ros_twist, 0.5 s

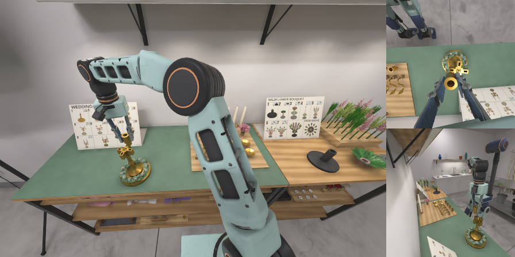R 431 411 280, 0 1 -100, -23 97 1, 30. Base. Camera 5 131 676, 76 -3 -64, -4 -100 0

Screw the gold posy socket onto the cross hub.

twist: {linear: {x: -0.015, y: 0.031, z: -0.010}, angular: {x: 0.00, y: 0.00, z: 0.08}}
gripper: {position: 0.018}
cmd_vel: {linear: {x: 0.000, y: 0.000}, angular: {z: 0.000}}
